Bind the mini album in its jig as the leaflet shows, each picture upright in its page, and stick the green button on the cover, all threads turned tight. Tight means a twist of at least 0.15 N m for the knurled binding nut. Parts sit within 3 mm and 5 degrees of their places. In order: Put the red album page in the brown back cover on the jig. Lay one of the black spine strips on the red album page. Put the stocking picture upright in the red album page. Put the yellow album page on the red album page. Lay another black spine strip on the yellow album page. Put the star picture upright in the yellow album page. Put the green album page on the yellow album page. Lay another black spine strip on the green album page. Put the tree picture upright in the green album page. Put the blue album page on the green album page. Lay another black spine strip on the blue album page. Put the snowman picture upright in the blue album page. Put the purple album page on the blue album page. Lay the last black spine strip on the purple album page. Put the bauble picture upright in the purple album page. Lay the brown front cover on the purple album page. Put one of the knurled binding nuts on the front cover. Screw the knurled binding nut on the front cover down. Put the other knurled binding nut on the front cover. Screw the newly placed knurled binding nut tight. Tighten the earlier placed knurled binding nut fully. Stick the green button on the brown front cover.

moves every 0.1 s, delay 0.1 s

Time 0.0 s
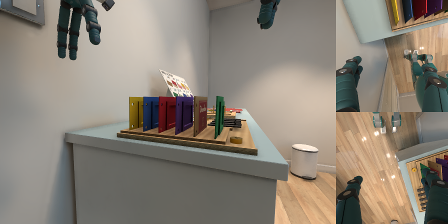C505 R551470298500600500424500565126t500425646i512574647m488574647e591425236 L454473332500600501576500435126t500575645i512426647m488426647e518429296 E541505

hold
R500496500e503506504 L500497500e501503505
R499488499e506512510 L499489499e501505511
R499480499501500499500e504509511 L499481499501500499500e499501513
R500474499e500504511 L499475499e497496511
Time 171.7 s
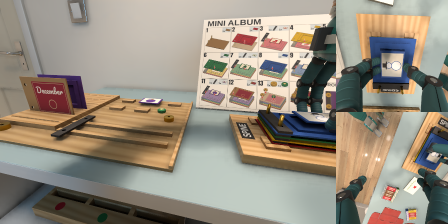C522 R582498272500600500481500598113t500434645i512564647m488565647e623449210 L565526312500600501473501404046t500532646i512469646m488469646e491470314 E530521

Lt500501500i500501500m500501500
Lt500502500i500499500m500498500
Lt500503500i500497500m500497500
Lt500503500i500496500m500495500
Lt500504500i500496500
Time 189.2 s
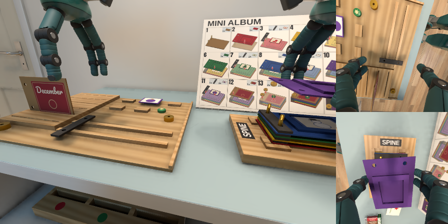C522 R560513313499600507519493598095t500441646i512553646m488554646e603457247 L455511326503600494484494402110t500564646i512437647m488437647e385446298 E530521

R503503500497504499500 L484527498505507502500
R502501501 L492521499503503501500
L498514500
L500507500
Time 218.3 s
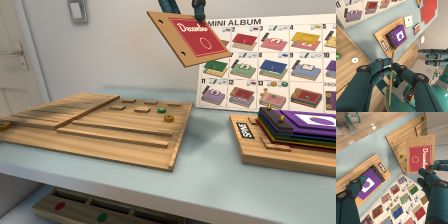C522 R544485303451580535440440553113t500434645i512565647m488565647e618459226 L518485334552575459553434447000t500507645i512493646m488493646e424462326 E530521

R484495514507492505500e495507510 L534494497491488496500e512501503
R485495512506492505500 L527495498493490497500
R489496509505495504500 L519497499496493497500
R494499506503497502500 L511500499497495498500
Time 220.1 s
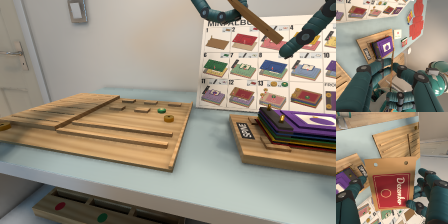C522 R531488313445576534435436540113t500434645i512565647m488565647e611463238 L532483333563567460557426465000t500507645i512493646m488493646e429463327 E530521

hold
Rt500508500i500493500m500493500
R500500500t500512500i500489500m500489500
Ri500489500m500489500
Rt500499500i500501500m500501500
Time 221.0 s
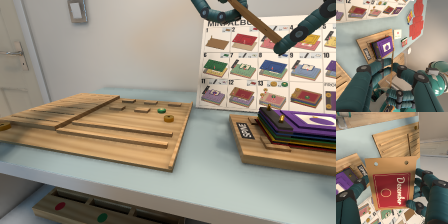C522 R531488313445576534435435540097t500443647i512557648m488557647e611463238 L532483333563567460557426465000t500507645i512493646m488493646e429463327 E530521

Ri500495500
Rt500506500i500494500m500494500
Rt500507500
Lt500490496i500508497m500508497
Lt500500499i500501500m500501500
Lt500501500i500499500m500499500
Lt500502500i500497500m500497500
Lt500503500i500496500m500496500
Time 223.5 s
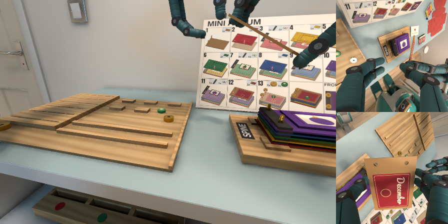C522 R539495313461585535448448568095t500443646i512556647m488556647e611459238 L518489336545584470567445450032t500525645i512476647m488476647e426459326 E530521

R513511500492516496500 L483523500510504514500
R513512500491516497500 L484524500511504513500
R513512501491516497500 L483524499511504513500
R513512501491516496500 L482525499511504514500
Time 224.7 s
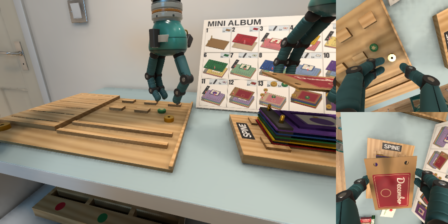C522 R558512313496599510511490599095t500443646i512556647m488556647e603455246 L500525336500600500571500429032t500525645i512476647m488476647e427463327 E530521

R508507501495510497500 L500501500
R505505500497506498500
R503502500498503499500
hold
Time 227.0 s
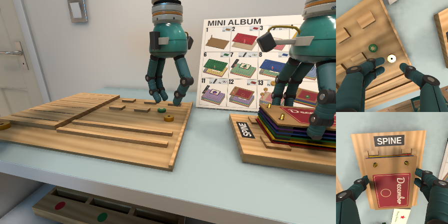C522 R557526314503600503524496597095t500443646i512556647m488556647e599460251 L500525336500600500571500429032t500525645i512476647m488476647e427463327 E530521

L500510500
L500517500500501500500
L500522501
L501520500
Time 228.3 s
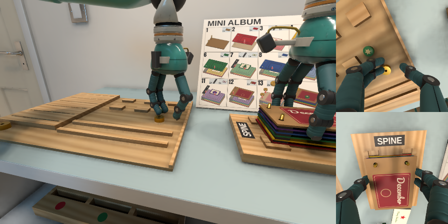C522 R557526314503600503524496597095t500443646i512556647m488556647e599460251 L500533337499600500570501429032t500525645i512476647m488476646e427467327 E530521

L488488498
Rt500507500i500494500m500494500 L487490498500501499500m500501500
L488496499m500502499
Rt500507500m500494500
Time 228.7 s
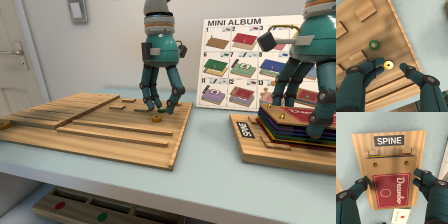C522 R557525314503600503524496597091t500446646i512554647m488553647e599460251 L495530336500600500569500428033t500525645i512476647m488475648e423464326 E530521

L498499500m500501499
L500500500m500500499
L500500500
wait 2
L498503500
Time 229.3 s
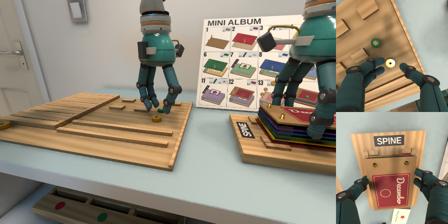C522 R557526314503600503524496597094t500443645i512555647m488555646e599460251 L494530336500600500569500428032t500525645i512476647m488476646e421464326 E530521

L497506499500501500500
L496510499e497500499
L497512499500501500500
L499511500
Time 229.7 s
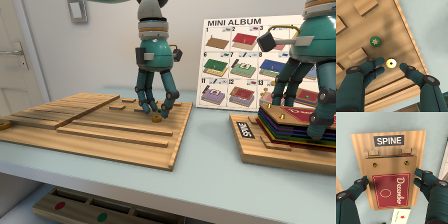C522 R557526314503600503524496597095t500443645i512555647m488555646e599460251 L493533335500600500568500427032t500525645i512476647m488476646e420464325 E530521

L500509500
L500504500
hold
hold
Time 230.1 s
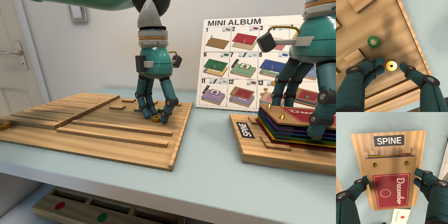C522 R557526314503600503524496597095t500443645i512555647m488555646e599460251 L493536335500600500568500427032t500525645i512476647m488476646e420466325 E530521

Rt500505500i500497500m500496500 Lt500496500i500505500m500505500
Rt500499500i500500501m500500501
Rt500498500i500501500m500501500 Lt500496500i500505500
Rt500497500i500502500m500503500 Lt500496500i500505500m500505500
Rt500497500i500504500m500504500 Lt500496500i500505500m500505500
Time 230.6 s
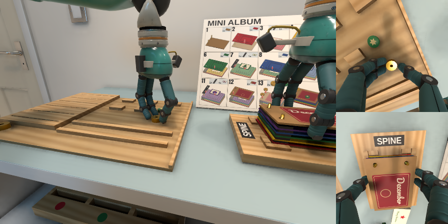C522 R557526314503600503524496597098t500441645i512557647m488557647e599460251 L493536335500600500568500427023t500521645i512481647m488481646e420466325 E530521

Rt500493500i500508500m500507500 Lt500496500i500505500m500505500
Rt500493500m500507500 Lt500496500i500505500m500505500
Lt500499500i500501500m500501500
Rt500499500 Lt500496499i500503499m500503499
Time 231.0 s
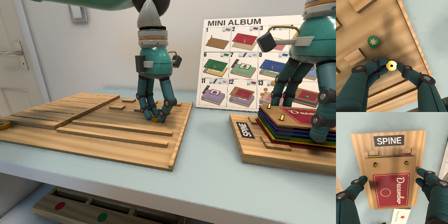C522 R557526314503600503524496597113t500434645i512564647m488564647e599460251 L493535335500600500568500427016t500518646i512485647m488485647e420466325 E530521

L500501500t500495498i500504498m500503498
Lt500494498i500506498m500505498
Li500505498
R500497500 L500498500
R500493500 L500493500
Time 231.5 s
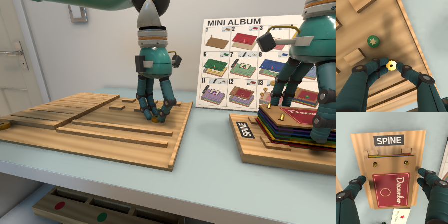C522 R557526314503600503524496597114t500434645i512565647m488565647e599460251 L493536335500600500568500427015t500518645i512486647m488485646e420466325 E530521

R506489498501500502500 L500484500t500494498
R517487495502500506500 L500475500
R531490492503500511500 L505467498
R544496489503500515500 L512461496500498500500
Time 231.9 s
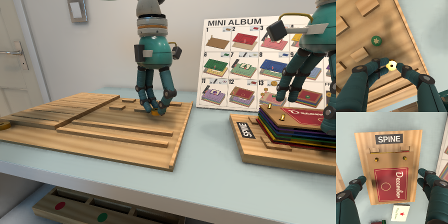C521 R557516315499600505524496597114t500434645i512565647m488565647e599454249 L489524337500600500568500427015t500518645i512486646m488485646e416458326 E530521

R550500487504500517500 L524465493500497500500
R551502487505500518500e529513458 L537477490500496501500
R544510489504500515500 L546488488500495501500
R531522493503500510500 L549495487500494500500e548498506
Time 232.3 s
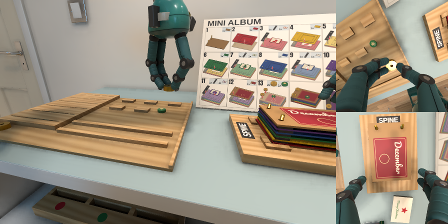C522 R583521308472595511525496597114t500434645i512565647m488565647e619466227 L506515332500600500572500430015t500518645i512486646m488485646e434459328 E530521

R516528496501500506500 L549500487499494500500
R505523499 L549501488500495499500
R500515501 L548501487500495499500
R500510500 L547502487500495500500
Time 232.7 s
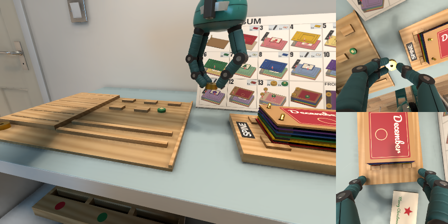C522 R589530306464592513525496597114t500434645i512565647m488565647e620471224 L525514327500600500577500436015t500518645i512486646m488485646e451459328 E530521

R500504500 L544501488500495500500
Rt500501501 L537501490500495500500
L528501493500495499500
L518501496500496499500
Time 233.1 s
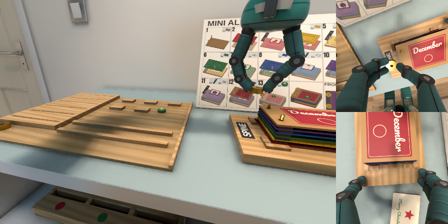C522 R589532307464592513526497597114t500433645i512565647m488565647e620472225 L545515322499600500582501443015t500518645i512486646m488485646e473460324 E530521

L510500498
hold
Rt500502501
hold
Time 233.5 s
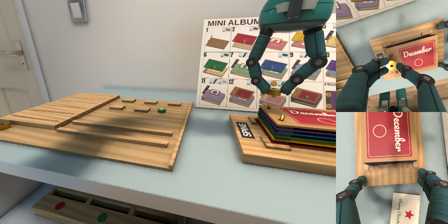C522 R589532307464593512526497597114t500433645i512565647m488565647e620472225 L549515321500600500583500445015t500518645i512486646m488485646e475461323 E530521

hold
L500500500500499500500
Rt500502500
hold
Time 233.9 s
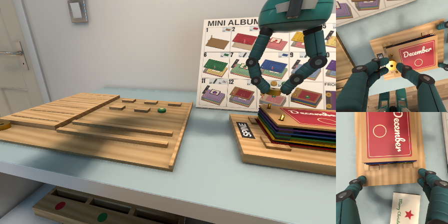C522 R589532307464593512525497597114t500433645i512565647m488565647e620472225 L549515321500600500584500446015t500518645i512486646m488485646e475461323 E530521

Rm500499500
hold
L501501501500498500500
Rt500503501 L502503503500495499500e500498500
L502505504500492499500
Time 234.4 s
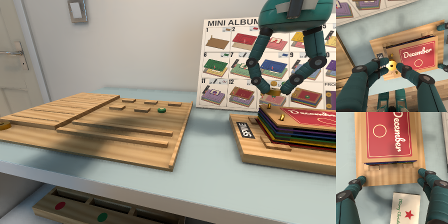C522 R589532307464593512526497597114t500433645i512565647m488565646e620472225 L549516322500600500586500448015t500518645i512486646m488485646e475460323 E530521

L502506504500490499500
L502507504500489500500
L502507504500490500500
L502509503500493499500
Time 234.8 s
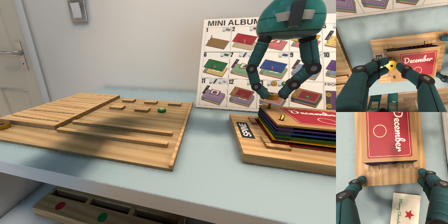C522 R589532306464593512525497597114t500433645i512565647m488565646e620472225 L550519323501600500593499462015t500518645i512486646m488485646e475462323 E530521

Rt500503501 L502510502
L501509501500499500500
L500507500
Rt500503501 L500507500
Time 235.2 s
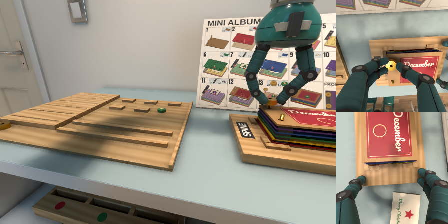C522 R589532306464593512525497597113t500434645i512565647m488565646e620472225 L550522324502600500594499465015t500517645i512486646m488485646e475463323 E530521

Rt500503501 L501506501
hold
L500504500
hold
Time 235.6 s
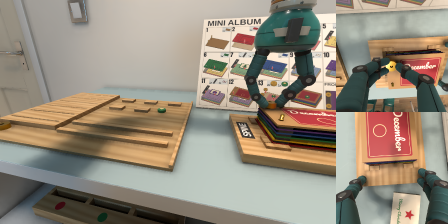C522 R589532307464593512525497597114t500434645i512565647m488565646e620472225 L550523324501600500594499465012t500516645i512487646m488487646e475464323 E530521

hold
L500495500
Rm500500501 L499490500500501500500
L499487498500506500500
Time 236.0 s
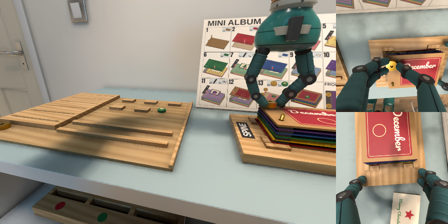C522 R589532306464593512525497597114t500434645i512565647m488565647e620472225 L550521324501600500594499465014t500517645i512486646m488486646e475463323 E530521

L498487496500510501500
L498488495500512501500
L497490496500512501500
Rm500501500 L498492497500509500500
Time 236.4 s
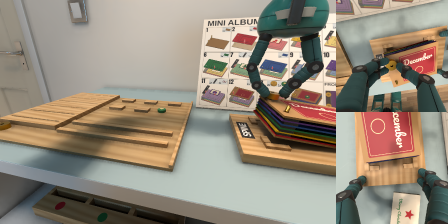C522 R589532306464593512525497597114t500434645i512565647m488565647e620472225 L549517322500600500587500452014t500517645i512486646m488486646e475461323 E530521

Rm500501499 L499495498500505500500
Li500502500m500502500
Rm500500499 Lt500501502i500500501m500500501
Rt500504501 Lt500499502i500502501m500502501
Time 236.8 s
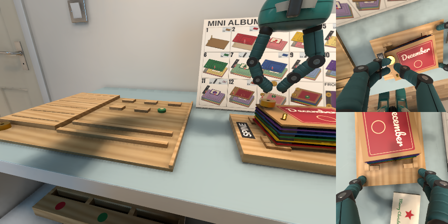C522 R589532306464593512525497597114t500434645i512565647m488565646e620472225 L549515321500600500584500446006t500512644i512490645m488489646e475460323 E530521

Lm500503501
Lt500496501i500503501m500504501
Lt500495500i500504500m500504500
L500500500500501500500t500495500i500504500m500504500
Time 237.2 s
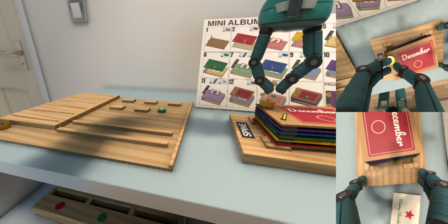C522 R589532306464593512525497597114t500434645i512565647m488566646e620472225 L549515321500600500584500446000t500509646i512493647m488493647e475460323 E530521

Rm500499501 Lt500497499i500502499m500503499
Lt500495497i500504498m500505498
R500500500500500500500 Lt500495497m500505498
Lt500496498i500503499
